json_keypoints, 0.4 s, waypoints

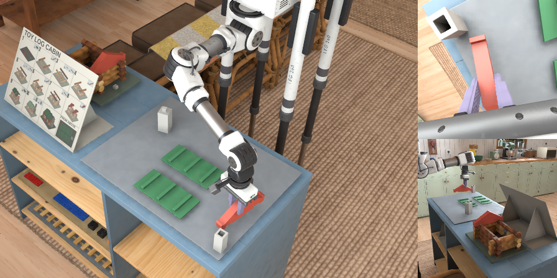R 709 347 94, -2 0 -100, -15 -99 0, 25. Base. Camera 1571 875 1360, -57 -43 -70, -64 77 5
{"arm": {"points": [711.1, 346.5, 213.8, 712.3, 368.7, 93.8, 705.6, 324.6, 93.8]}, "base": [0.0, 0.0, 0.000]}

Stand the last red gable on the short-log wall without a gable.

{"arm": {"points": [711.4, 343.0, 240.1, 710.7, 353.0, 120.1, 707.4, 332.9, 120.1]}, "base": [-0.1, -0.1, 0.000]}
